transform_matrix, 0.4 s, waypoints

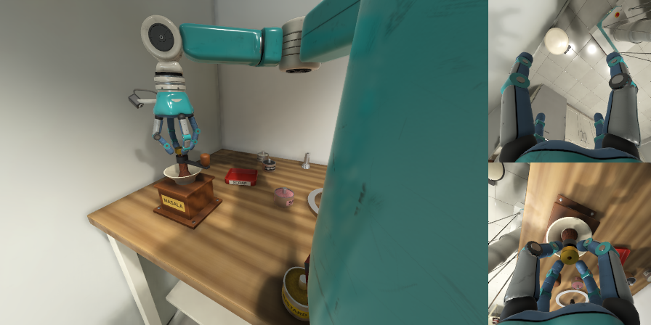R 457 -330 1040, 1 0 -100, -30 -95 0, 33, tips 0 -23 123, 24 0 123, 0 23 123, -23 0 123. L 324 483 1190, 0 0 -100, 0 -100 0, 126, tips 0 73 123, 73 0 123, 0 -73 123, -73 0 123. Base. Head -59 22. Camera 124 -80 1159, 47 -79 -38, -86 -51 0
right matrix: 0.953 -0.304 0.009 0.457 -0.304 -0.953 -0.004 -0.330 0.010 0.001 -1.000 1.040; gripper: 0.033; thumb: 0.000 -0.023 0.123; index: 0.024 0.000 0.123; middle: 0.000 0.023 0.123; ring: -0.023 0.000 0.123
left matrix: 1.000 0.000 -0.001 0.324 0.000 -1.000 0.000 0.483 -0.001 0.000 -1.000 1.190; gripper: 0.126; thumb: 0.000 0.073 0.123; index: 0.073 0.000 0.123; middle: 0.000 -0.073 0.123; ring: -0.073 0.000 0.123
base: 0.000 0.000 0.000
head: -1.031 0.392

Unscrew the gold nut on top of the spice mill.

right matrix: 0.982 -0.186 0.009 0.456 -0.186 -0.982 -0.003 -0.330 0.009 0.001 -1.000 1.040; gripper: 0.010; thumb: 0.000 -0.016 0.123; index: 0.017 0.000 0.123; middle: 0.000 0.018 0.123; ring: -0.016 0.000 0.123
left matrix: 1.000 0.000 0.000 0.324 0.000 -1.000 0.000 0.483 0.000 0.000 -1.000 1.190
head: -1.029 0.393
